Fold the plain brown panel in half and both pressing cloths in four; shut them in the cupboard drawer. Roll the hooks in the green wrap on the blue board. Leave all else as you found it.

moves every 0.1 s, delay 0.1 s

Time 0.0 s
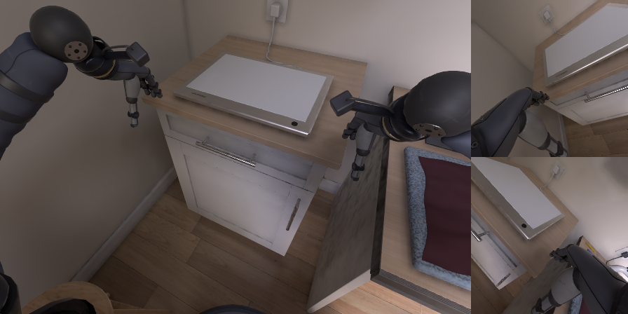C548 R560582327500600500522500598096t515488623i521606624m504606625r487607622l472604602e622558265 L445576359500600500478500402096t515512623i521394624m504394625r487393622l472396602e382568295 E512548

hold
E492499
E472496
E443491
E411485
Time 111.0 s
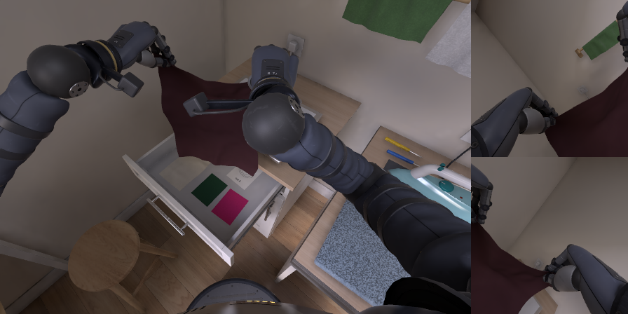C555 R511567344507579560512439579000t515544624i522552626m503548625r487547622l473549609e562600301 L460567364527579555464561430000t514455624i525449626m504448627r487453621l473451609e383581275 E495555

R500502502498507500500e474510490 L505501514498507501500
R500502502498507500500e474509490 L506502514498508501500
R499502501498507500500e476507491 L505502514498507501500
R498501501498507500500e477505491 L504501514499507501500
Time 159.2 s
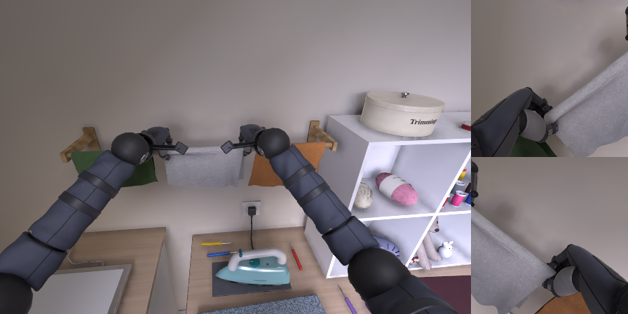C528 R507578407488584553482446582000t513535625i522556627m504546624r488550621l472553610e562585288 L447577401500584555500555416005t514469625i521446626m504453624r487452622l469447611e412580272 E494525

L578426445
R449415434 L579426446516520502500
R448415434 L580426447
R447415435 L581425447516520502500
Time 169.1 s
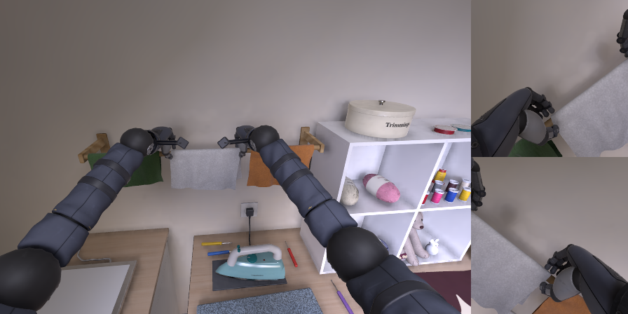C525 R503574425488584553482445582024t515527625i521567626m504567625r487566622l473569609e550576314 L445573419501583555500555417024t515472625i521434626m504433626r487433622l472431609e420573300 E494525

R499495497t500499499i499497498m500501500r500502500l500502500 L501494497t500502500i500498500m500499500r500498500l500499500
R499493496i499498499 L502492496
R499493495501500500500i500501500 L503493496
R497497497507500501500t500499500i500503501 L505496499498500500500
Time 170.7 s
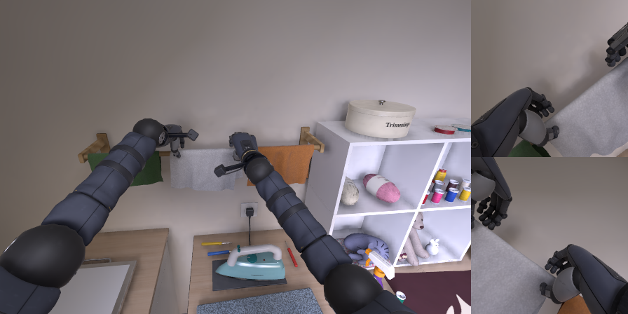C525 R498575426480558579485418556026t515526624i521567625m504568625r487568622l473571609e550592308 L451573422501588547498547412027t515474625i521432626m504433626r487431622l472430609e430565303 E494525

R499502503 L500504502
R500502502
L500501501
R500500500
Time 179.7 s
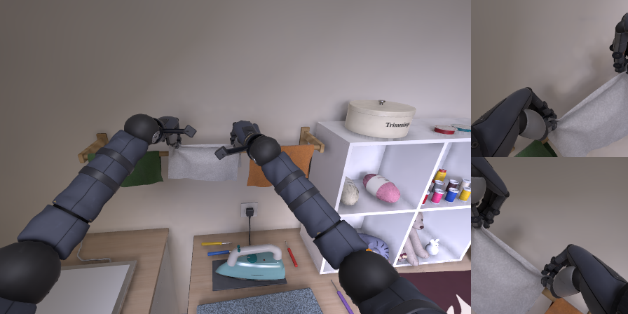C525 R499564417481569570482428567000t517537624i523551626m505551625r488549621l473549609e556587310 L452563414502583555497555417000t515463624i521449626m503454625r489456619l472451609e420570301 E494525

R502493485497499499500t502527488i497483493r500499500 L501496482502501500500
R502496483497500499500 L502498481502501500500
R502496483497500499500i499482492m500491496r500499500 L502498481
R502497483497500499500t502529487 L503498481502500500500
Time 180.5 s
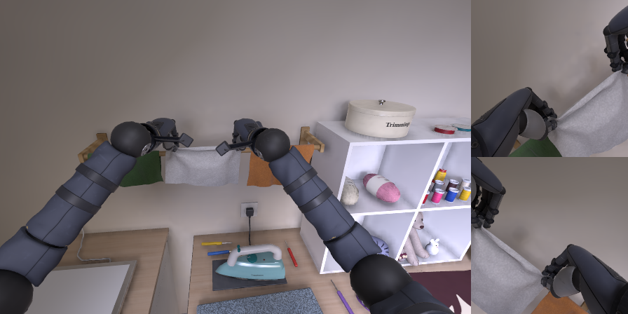C525 R501561403482575564479434572000t517537624i522550626m505549625r488546620l473549609e561588310 L453560399503580560495560420000t515462624i522449626m503454625r489455619l472451609e410579296 E494525

R502497483497500499500 L502498481502500500500
R502502481r500499500 L503503479
R502507478 L503508478
R503511477499500500500 L503510477
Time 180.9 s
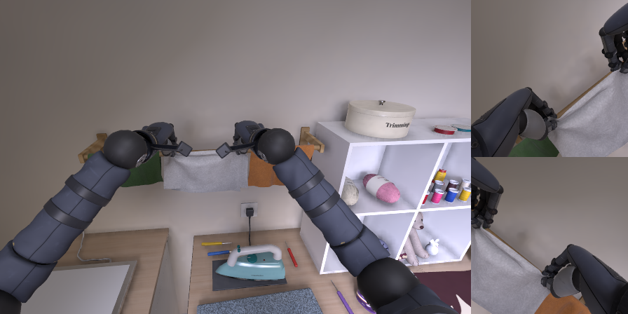C525 R501561395483577561478436574000t517537624i522550626m506549625r488546620l473549609e564589309 L455561390503578562495562422000t515462624i522449626m503454625r489455619l472451609e407583293 E494525

R503510477r500499500 L503511477e489510490
R503510477499500500500 L503511477
R503510477498500499500 L503510477
R503510477r500499500 L503510477
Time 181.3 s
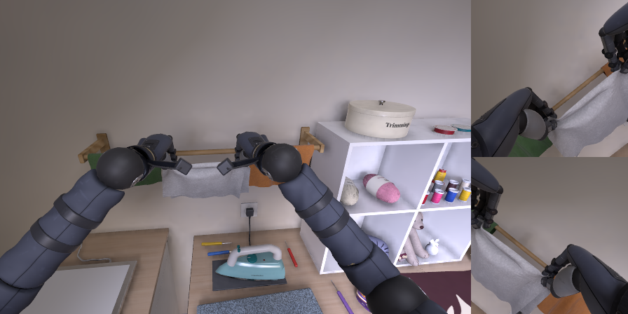C525 R503566385483578560478437575000t517537624i522550626m506549625r488545620l473549609e568595305 L456565380503578562495562422000t515462624i522449626m503454625r489455619l472451609e402588288 E494525

R502510477 L503510477
R502511477499500500500 L503510477
R503510479 L503510478
R502506486499500500500 L501506486
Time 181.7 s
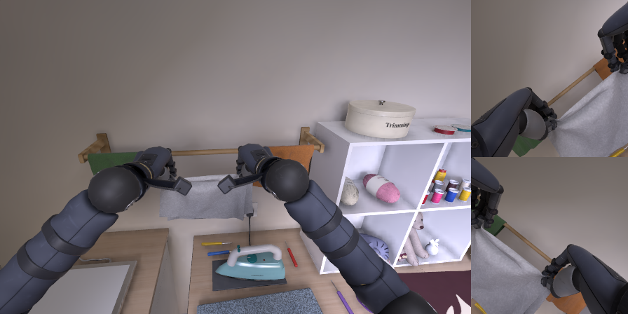C525 R504571374483579559478438576000t517537624i522550626m506549625r488544620l473549609e572602301 L457570369503578562495562422000t515462624i522449626m503454625r489455619l472451609e399594283 E494525

hold
hold
hold
hold
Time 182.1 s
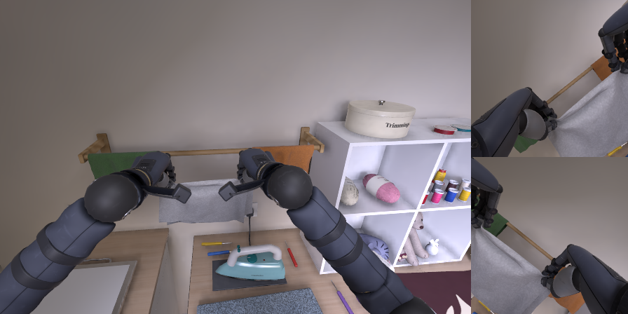C525 R504571373483579559478439576000t517537624i522550626m506549625r488544620l473549609e572602300 L457571368503579562495562422000t515462624i522449626m503454625r489455619l472451609e398594283 E494525

hold
hold
hold
hold
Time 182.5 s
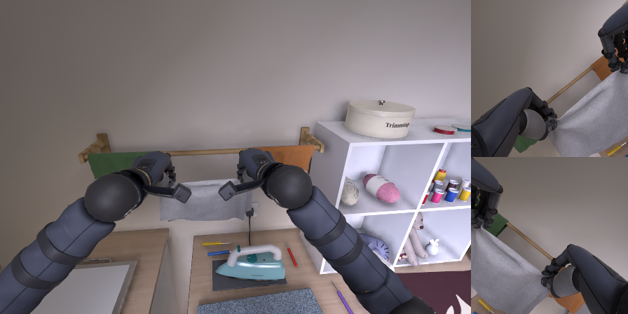C525 R504571373483579559478439576000t517537624i522550626m506549625r488544620l473549609e572602301 L457571368503579562495562422000t515462624i522449626m503454625r489455619l472451609e398594283 E494525

hold
hold
hold
hold
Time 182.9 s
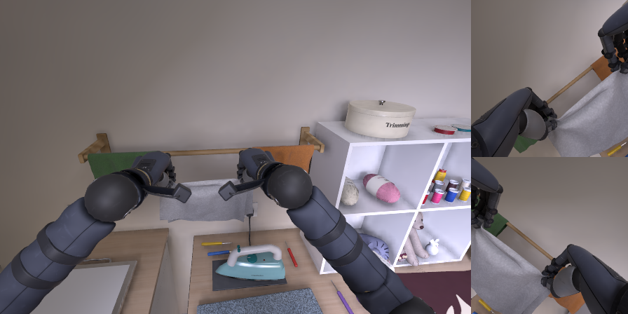C525 R504571373483579559478439576000t517537624i522550626m506549625r488544620l473549609e572602301 L457571368503579562495562421000t515462624i522449626m503454625r489455619l472451609e398594283 E494525

hold
hold
hold
hold
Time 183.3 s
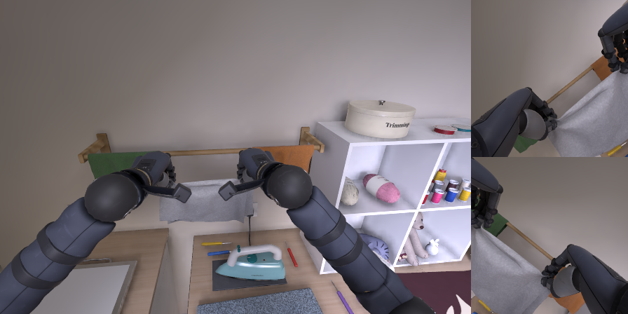C525 R504571373483579559478439576000t517537624i522550626m506549625r488544620l473549609e572602301 L457571368503579562495562421000t515462624i522449626m503454625r489455619l472451609e398594283 E494525

hold
hold
hold
R500503500e503501501 L500504500e498502500
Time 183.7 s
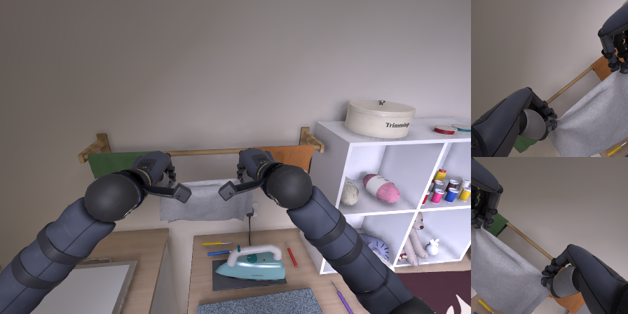C525 R504571373483579559478439576000t517537624i522550626m506549625r488544620l473549609e572602301 L457571368503579562495562422000t515462624i522449626m503454625r489455619l472451609e398594283 E494525

R500509500e503507501 L500509500e498507500
R500515500e501514501 L500515500e499514500
R500520500e500520500 L500519500e500520500
R500525500e500524499 L500525500e500524499
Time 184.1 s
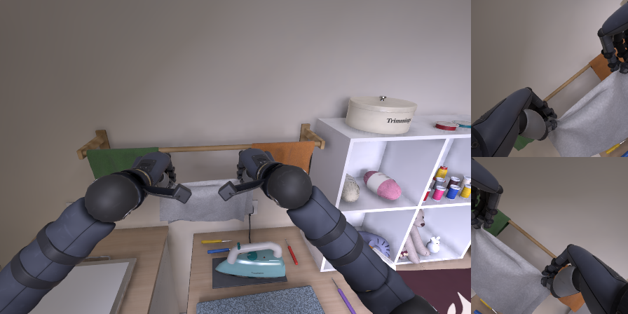C525 R504571373483579559478439576000t517537624i522550626m506549625r488544620l473549609e573600301 L457571368503579562495562421000t515462624i522449626m503454625r489455619l472451609e398592283 E494525

R500527500e501526498 L500527500e500526498
R500526500e501524498 L500526500e500524498
R501521500e500521500 L500521500e500521499
R501519500e500520500 L500519499e500520500
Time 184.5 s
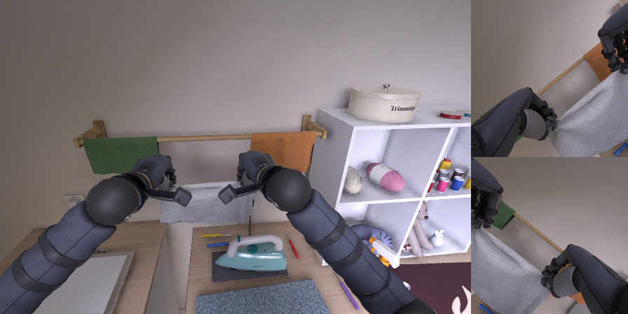C525 R504573373483579559478439576000t517537624i522550626m506549625r488544620l473549609e573601300 L457573368503579562495562421000t515462624i522449626m503454625r489455619l472451609e398594282 E494525

R500520499e500520500 L500520499e500520500
R500520499e500520500 L500520500e500520500
R500520500e500520500 L500520500e500520500
R500519500e500519501 L500519500e500519500
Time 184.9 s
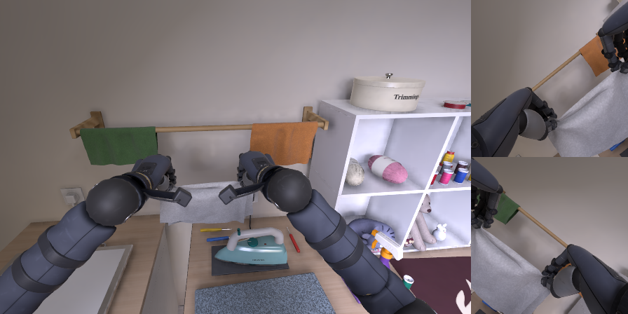C525 R504573373483579559478439576000t517537624i522550626m506549625r488544620l473549609e573601300 L457573368503579562495562421000t515462624i522449626m503454625r489455619l472451609e398594282 E494525

R500519500e500519501 L500519500e500520500
R500519500e500520501 L500519500e500520500
R500520500e500521500 L500520500e500521500
R500520500e500521500 L500521500e500521500
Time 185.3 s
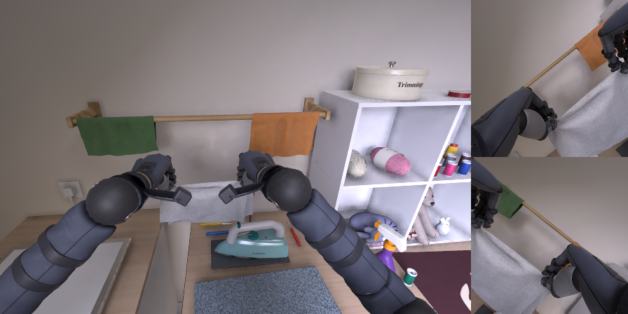C525 R504573373483579559478439576000t517537624i522550626m506549625r488544620l473549609e573602300 L457572368503579562495562422000t515462624i522449626m503454625r489455619l472451609e398595282 E494525

R500521500e500521500 L500521499e500521500
R500521499e500521500 L500520499e500521500
R500518499e499519501 L500518500e500519501
R500513500e499516503 L500514500e500516503
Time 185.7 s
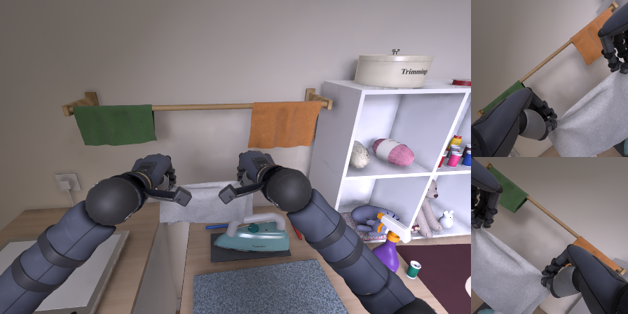C525 R504573373483579559478439576000t517537624i522550626m506549625r488544620l473549609e573602300 L457572368503579562495562422000t515462624i522449626m503454625r489455619l472451609e398594282 E494525

R500507500e499510503 L500508500e500510502
hold
hold
hold
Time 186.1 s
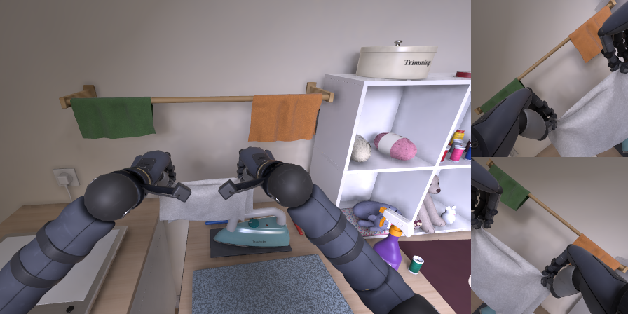C525 R504571373483579559478439576000t517537624i522550626m506549625r488544620l473549609e573601301 L457570368503579562495562421000t515462624i522449626m503454625r489455619l472451609e398593283 E494525

hold
hold
E499501
E493517
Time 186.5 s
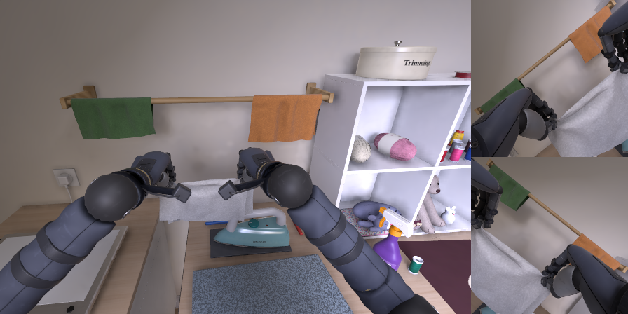C525 R504571373483579559478439576000t517537624i522550626m506549625r488544620l473549609e573601301 L457571368503579562495562421000t515462624i522449626m503454625r489455619l472451609e398593283 E494525

E482545
E470576
E461597
E461597
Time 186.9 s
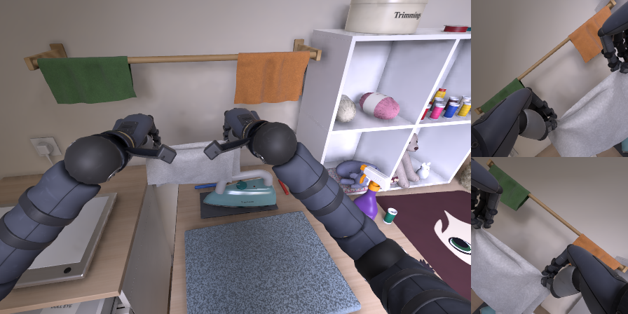C536 R492566375478579557472439574000t517537624i522550626m506549625r488544620l473549609e566596309 L445565366498579562502562421000t515462624i522449626m503454625r489455619l472451609e393588276 E489536

E469576
hold
hold
hold
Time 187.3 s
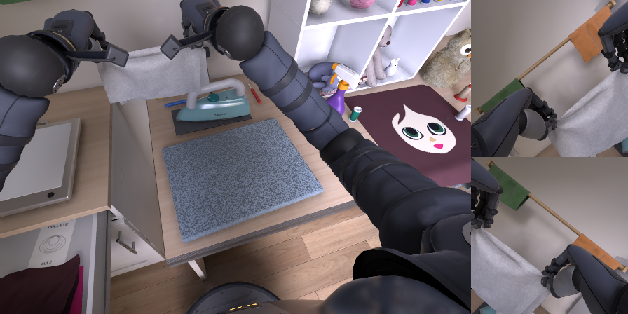C554 R473558378471579554463439570000t517537624i522550626m506549625r488544620l473549609e555589321 L428558363490579561512562422000t515462624i522449626m503454625r489455619l472451609e388581267 E482554

hold
hold
hold
hold
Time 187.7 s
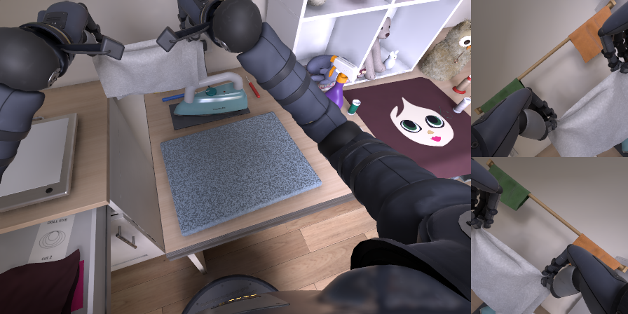C555 R472558378471579554462439570000t517537624i522550626m506549625r488544620l473549609e554588322 L427558363490579561512562422000t515462624i522449626m503454625r489455619l472451609e387581267 E482555

B500500499
B495500491
B486500474
R503499499 L503498499500501500500 B477501455
B470502442
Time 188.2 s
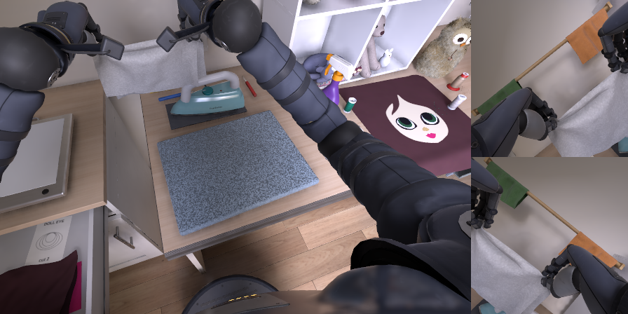C555 R472559378471579554462439570000t517537624i522550626m506549625r488544620l473549609e555588321 L427558363490579561512561422000t515462624i522449626m503454625r489455619l472451609e388580266 E482555

L505497498 B468502439
B470501445
B477501458
B486500474
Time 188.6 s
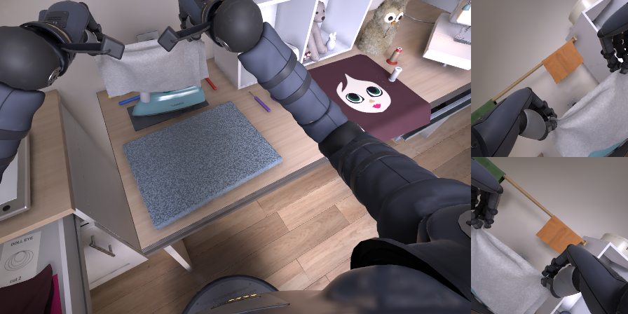C555 R472558378471579554462439569000t517537624i522550626m506549625r488544620l473549609e554588322 L427557363490579561511562422000t515462624i522449626m503454625r489455619l472451609e387580267 E482555

L497502501
R497502502 L497502501
hold
hold
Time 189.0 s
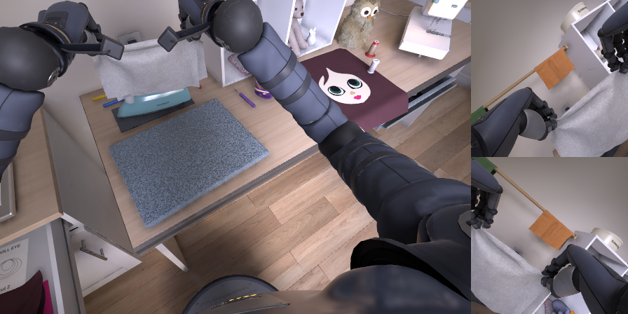C555 R472558378471579554462439570000t517537624i522550626m506549625r488544620l473549609e554588322 L427558363490579561512562422000t515462624i522449626m503454625r489455619l472451609e387581267 E482555

hold
hold
hold
hold
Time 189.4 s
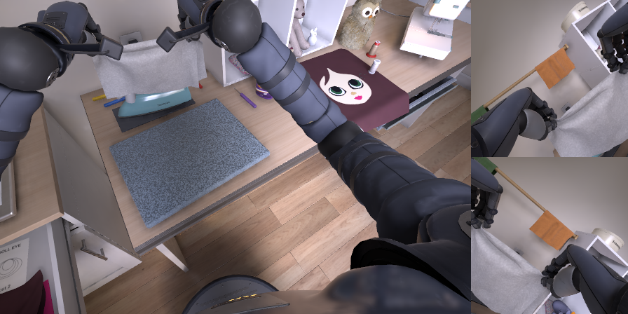C555 R472558378471579554462439569000t517537624i522550626m506549625r488544620l473549609e554588322 L427558363490579561512562422000t515462624i522449626m503454625r489455619l472451609e387581267 E482555

hold
hold
hold
R503508492500504500500 L503508498500504500500
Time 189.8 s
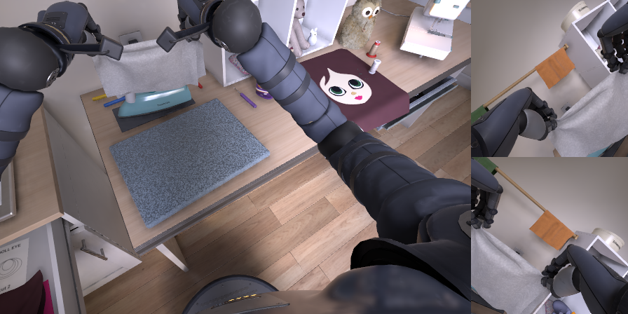C555 R472558378471579554462439570000t517537624i522550626m506549625r488544620l473549609e554588322 L427558363490579561512562422000t515462624i522449626m503454625r489455619l472451609e387581267 E482555

R506516483500507500500 L505516497499509500500
R507520478499508500500 L506520496499510500500
R507519479499508500500 L506519496500510500500
R507519480499509500500 L507521496500511500500
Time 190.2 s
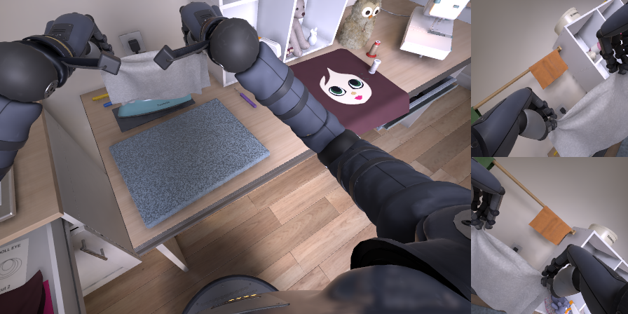C555 R474564372475579556468439573000t517537624i522550626m506549625r488544620l473549609e555593319 L429563362496579561504561421000t515462624i522449626m503454625r489455619l472451609e386583263 E482555

R507520480499509499500 L506520496499511500500
R507520480499509499500 L506520496499510499500
R507519480500509500500 L506520497499510499500
R507519479500508500500 L506520497499511500500
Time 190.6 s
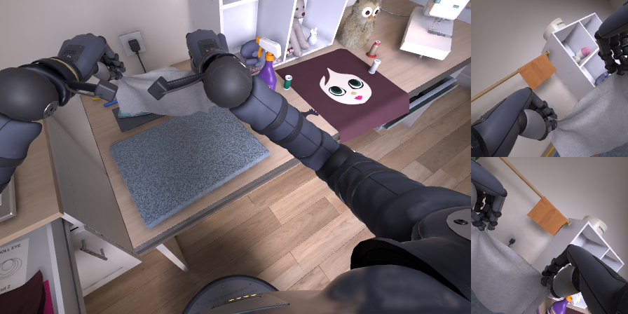C555 R477572364483580558478440577000t517537624i522550626m506549626r488544620l473549609e554600314 L432572360506580560492560421000t515462624i522449626m503454625r489455619l472451609e383586256 E482555

R507520480499508499500e499511490 L507520497499511500500
R507520480499509499500e498510490 L506520496500510500500
R507519480499509500500 L506519496500510500500
R507520480499509500500 L506520497499511500500
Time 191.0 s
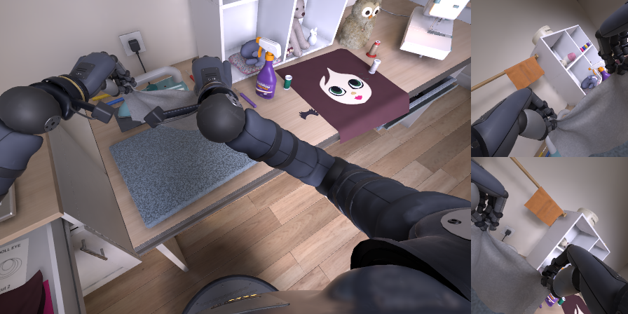C555 R481581355491580559487440579000t517537624i522550626m506549626r488544620l473549609e553605309 L435580359515580558479560422000t515462624i522449626m503454625r489455619l472451609e380587251 E482555

R507519482499508499500 L508519498499511500500
R507513487499507499500 L510513502499509500500
R508508493499507500500e495509490 L513508506499508500500
R508506497499506501500e494509488 L515505508499508501500
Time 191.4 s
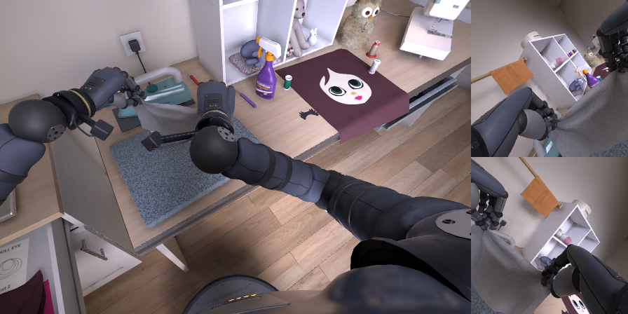C555 R484588348498581559497441581000t517537624i522550626m506549626r488544620l473549609e552610304 L439588358523581554468559426000t515462624i522449626m503454625r489455619l472451609e378585250 E482555

R508506498498506500500e495509488 L516505508499509501500
R508505497498506500500 L516504508499509501500
R508505497499506500500 L515505508499508501500
R508505497499506500500 L515505508499508501500
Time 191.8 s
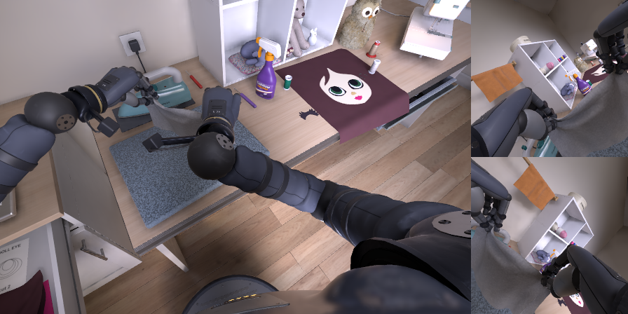C555 R488591346502582557505443582000t517537624i522550626m506549626r488544620l473549609e550613299 L446591362529582549458557429000t515462624i522449626m503454625r489455619l472451609e380582255 E482555

R508505497499506500500 L515505508500509501500e505492514
R508505497499506500500 L515504508500509500500e506493514
R507505497499506500500 L515505508499508500500
R507505497499506500500 L515505508499508501500
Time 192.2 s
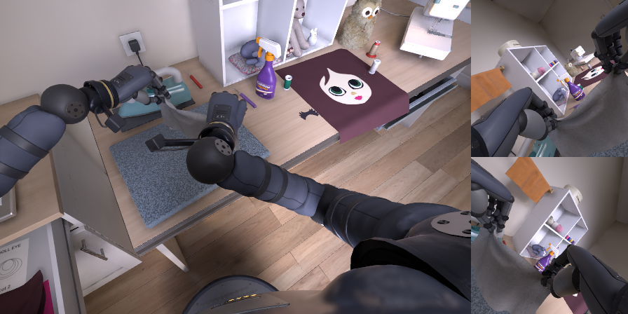C555 R491593345507583556512444582000t517537624i522550626m506549626r488544620l473549609e550614297 L452593365534583545449556435000t515462624i522449626m503454625r489455619l472451609e382579261 E482555

R507505497499505500500e496506491 L514505507499508501500
R505503498499503500500 L509502504
L504500501
hold
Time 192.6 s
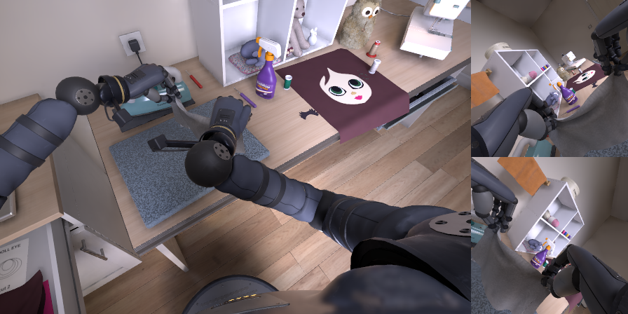C555 R494595344511584553518445582000t517537624i522550626m506549626r488544620l473549609e549616294 L458594368537584540442555440000t515462624i522449626m503454625r489455619l472451609e386579267 E482555

L500500500
hold
R502501499500501500500 L503501502500502500500
R505503498499504500500e497504493 L509503505500505501500
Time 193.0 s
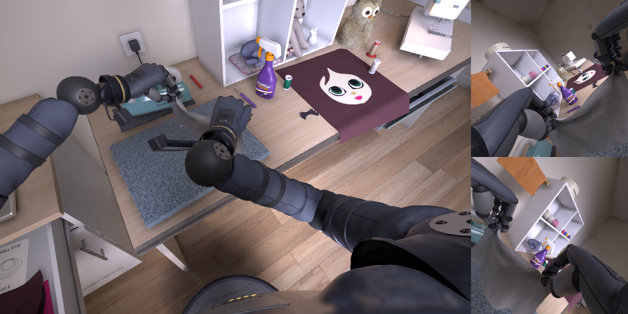C555 R494595344511584554518445582000t517537624i522550626m506549626r488544620l473549609e549616295 L458594368537584540442555440000t515462624i522449626m503454625r489455619l472451609e387579267 E482555

R507504497499506501500e495506489 L513505507499508501500
R507505497499506501500e496505490 L515505508499508501500
R508506497499506500500e497505492 L515505508499508501500
R508506497499506500500e496506490 L516505508499508501500
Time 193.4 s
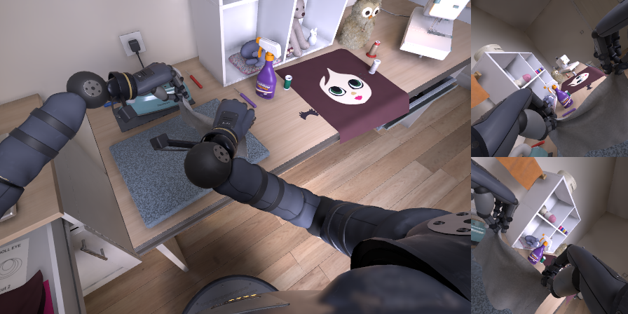C555 R497596342514585552524447581000t517537624i522550626m506549626r488544620l473549609e548618291 L463596370540584536436553445000t515462624i522449626m503454625r489455619l472451609e392580272 E482555

R508505497498506500500e495506487 L515505509499508501500
R508505497498506500500e495506487 L515505509500508501500
R508505497499506500500e495506487 L515505508500508501500
R508505497499506500500e495506488 L515505508499508501500
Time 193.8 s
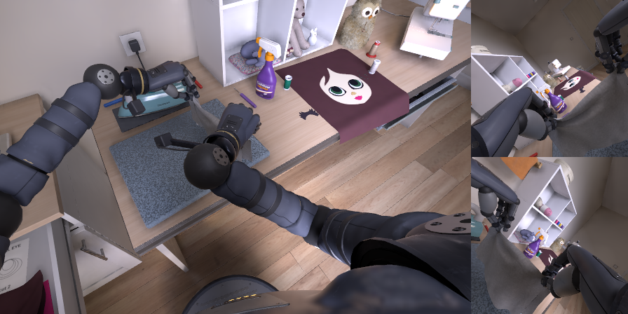C555 R501599341519586548532449580000t517537624i522550626m506549626r488544620l473549609e545621285 L471599374543586529428552454000t515462624i522449626m503454625r489455619l472451609e403580280 E482555

R508505497499506500500e496505488 L515504509499508501500
R508505497499506500500e496504488 L516505509499509501500
R505507497499504500500e495505485 L512507506499507501500
R500511496500502500500e495507480 L504511501
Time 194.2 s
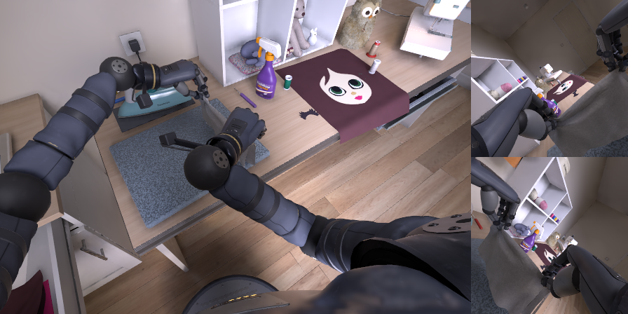C555 R504601340522586545538450578000t517537624i522550626m506549626r488544620l473549609e544622281 L476601377545586523423550462000t515462624i522449626m503454625r489455619l472451609e411579285 E482555

R496515496500501500500e494508475 L496515497
R494515496e496506477 L494516496
R493513495e497503484 L493512496
R491508493e495502492 L491508494
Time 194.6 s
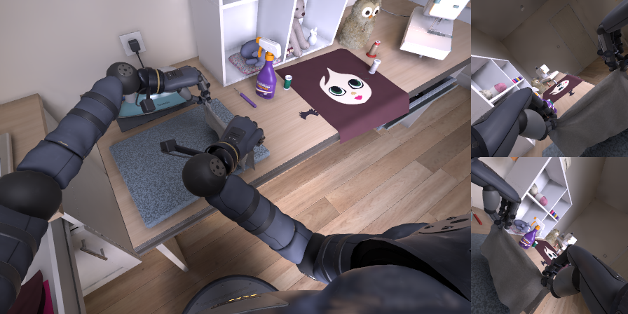C555 R503607338523587544540450577000t517537624i522550626m506549626r488544620l473549609e542625272 L477607377545587521421550463000t515462624i522449626m503454625r489455619l472451609e413580285 E482555

R489504492499500501500e492501495 L488504491500501501500
R487502491e492499500 L486503490
R486502490e493498503 L486503491499500501500
R487503491499500500500e494498505 L487503491
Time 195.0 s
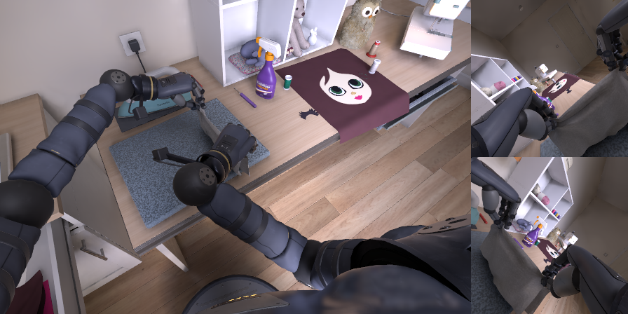C555 R498609335522587544540451577000t517537624i522550626m506549626r488544620l473549609e539626270 L472609373545587521421549464000t515462624i522449626m503454625r489455619l472451609e408582282 E482555

R488503491498500501500e494497507 L488502491499500501500
R487503491e493498504 L487502491
R489501492 L490502492500500501500
R494501495499500500500 L494502496500500501500
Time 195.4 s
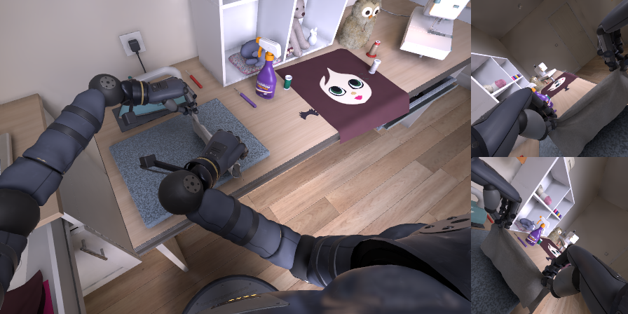C555 R493610331522588542540452578000t517537624i522550626m506549626r488544620l473549609e536625272 L466610369543588520420548463000t515462624i522449626m503454625r489455619l472451609e403583278 E482555

R499500499 L499500499
hold
hold
hold
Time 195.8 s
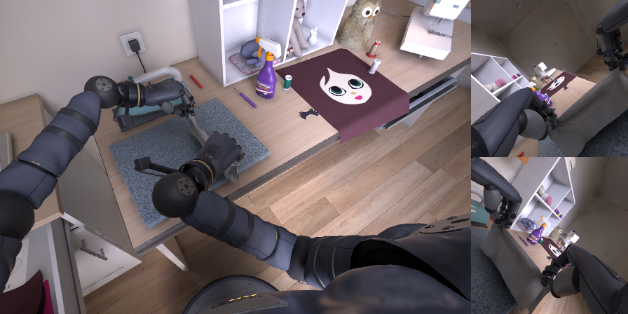C555 R491611330522588542540453578000t517537624i522550626m506549626r488544620l473549609e535624271 L465611368543588520420547463000t515462624i522449626m503454625r489455619l472451609e402584277 E482555

hold
E505501
E524501
E546500
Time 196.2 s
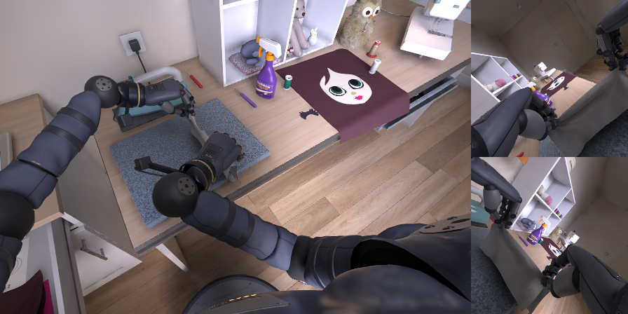C555 R492611330522588542541453578000t517537624i522550626m506549626r488544620l473549609e535624271 L465611369543588520420547463000t515462624i522449626m503454625r489455619l472451609e402584278 E482555

E558500
E548500
hold
hold
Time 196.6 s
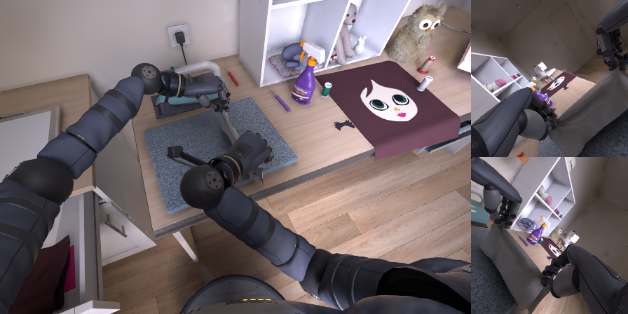C555 R512611329530588536555453569000t517537624i522550626m506549626r488544620l473549609e543624263 L494611372546588511414547480000t515462624i522449626m503454625r489455619l472451609e414584296 E494555

hold
hold
hold
hold
